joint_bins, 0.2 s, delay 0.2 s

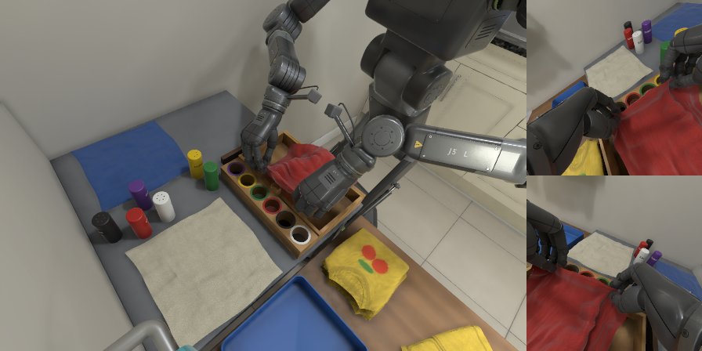R joints 41 15 -65 90 19 -56 63, 490 66 90, 1 35 -94, 98 18 8, 0, tips 14 50 121, 23 57 125, 4 58 125, -13 52 122, -28 54 109. L joints 56 53 -82 108 35 -58 77, 464 202 98, -5 -18 -98, -99 -10 7, 0, tips 18 -48 121, 26 -57 126, 4 -52 123, -12 -50 122, -27 -52 109. Torso joints 397. Base. Camera 755 425 608, -37 -50 -78, -86 50 8

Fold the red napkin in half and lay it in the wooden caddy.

129 127 128 126 129 129 127 0 128 128 128 128 128 128 128 128 128 128 128 128 128 128 128 128 127 128 126 129 129 126 0 128 128 128 128 129 128 128 128 128 128 129 128 128 128 128 128 128 128 128
